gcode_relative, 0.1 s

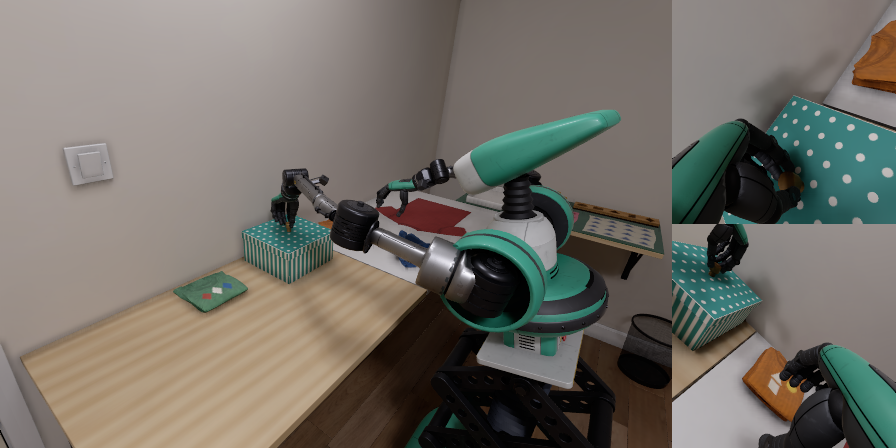R 529 -211 186, 26 0 -96, 95 17 26, 62, tips 15 8 124, 21 85 126, 4 85 125, -12 86 122, -28 88 109. L 761 58 148, 1 -2 -100, -90 44 -2, 14, tips 15 -32 124, 21 -61 125, 3 -61 125, -12 -56 122, -28 -57 109. Base. Camera -33 860 648, 54 -73 -41, -79 -61 5

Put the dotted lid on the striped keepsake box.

T1 G91 G1 X0.0 Y0.0 Z0.0 A0.0 B0.0 C0.0 S62.2
T2 G91 G1 X0.2 Y0.0 Z-1.8 A0.0 B0.0 C0.0 S0.0
